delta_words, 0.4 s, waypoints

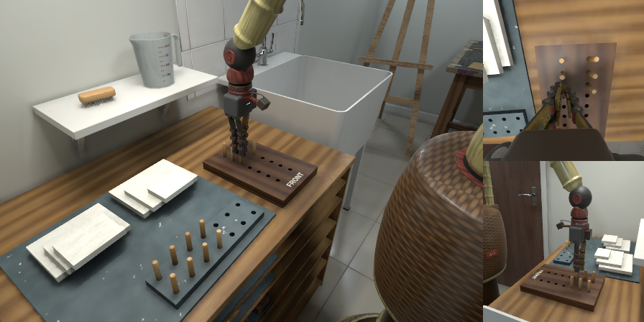R -5 482 774, 0 100 0, 62 0 79, 9. Base. Camera 1310, 0 56 83, 100 1 0

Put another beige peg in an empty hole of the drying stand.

R down 11 close 9 B500500500
